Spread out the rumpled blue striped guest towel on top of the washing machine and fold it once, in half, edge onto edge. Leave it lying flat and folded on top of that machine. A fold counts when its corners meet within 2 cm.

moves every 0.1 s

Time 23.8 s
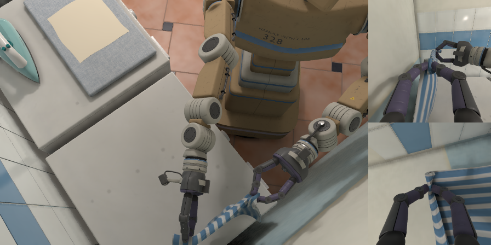C574 R497704239486500401526597497001t500492645i500509645e522716363 L540704262423490436436500577001t500510646i500493648e634718347

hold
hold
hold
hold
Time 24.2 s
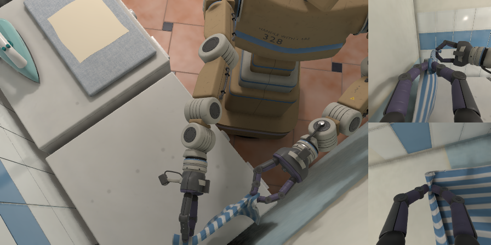C574 R497704239486500401526597497001t500492645i500509645e522716363 L540704262423490436436500577001t500510646i500493648e634718347

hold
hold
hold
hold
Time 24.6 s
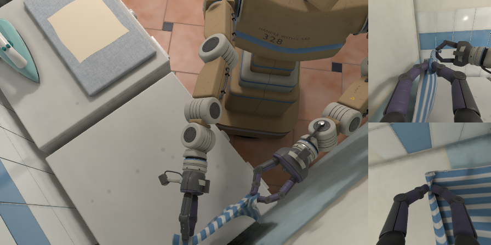C574 R497704239486500401526597497001t500492645i500509645e522716363 L540704262423490436436500577001t500510646i500493648e634718347

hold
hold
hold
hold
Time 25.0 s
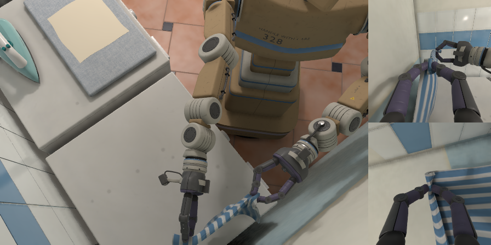C574 R497704239486500401526597497001t500492645i500509645e522716363 L540704262423490436436500577001t500510646i500493648e634718347

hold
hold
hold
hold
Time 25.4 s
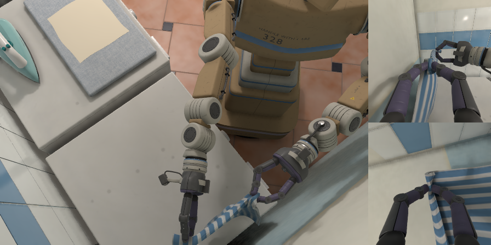C574 R497704239486500401526597497001t500492645i500509645e522716363 L540704262423490436436500577001t500510646i500493648e634718347

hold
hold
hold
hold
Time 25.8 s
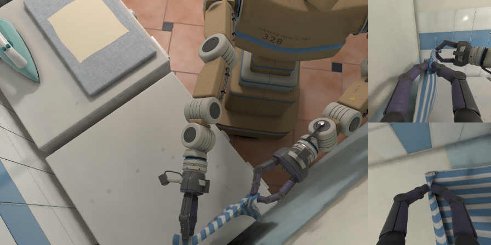C574 R497704239486500401526597497001t500492645i500509645e522716363 L540704262423490436436500577001t500510646i500493648e634718347

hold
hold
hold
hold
